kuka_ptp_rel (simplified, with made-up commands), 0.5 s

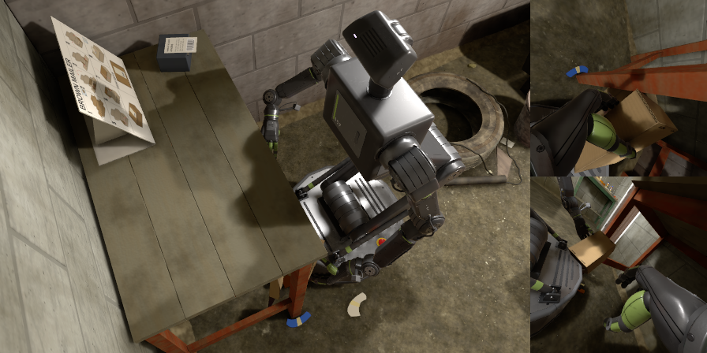R joints -37 30 13 90 105 -62 -109, 201 -296 474, 19 32 -93, 45 81 37, 70, tips 15 4 124, 24 89 125, 6 89 126, -10 40 66, -21 39 59. L joints -24 10 -3 61 136 -31 -12, 262 182 381, 58 -81 -7, -49 -42 76, 89, tips 15 5 125, 21 -98 126, 4 -100 125, -13 -101 121, -28 -100 104. Torso joints 245. Base. Camera 605 584 1995, -19 -45 -87, -91 42 -2

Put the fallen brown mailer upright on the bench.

R: GRIP(69.5)
L: PTP_REL {A1 0.54, A2 -0.57, A3 -0.27, A4 -0.15, A5 -0.38, A6 0.59, A7 0.00}
L: GRIP(87.0)
L: SET_thumb({thumb_x 0.0, thumb_y -4.0, thumb_z 0.1})
L: SET_index({index_x 0.0, index_y 5.1, index_z 0.0})
L: SET_middle({middle_x 0.7, middle_y 5.4, middle_z 0.0})
L: SET_ring({ring_x 0.1, ring_y 6.1, ring_z 0.0})
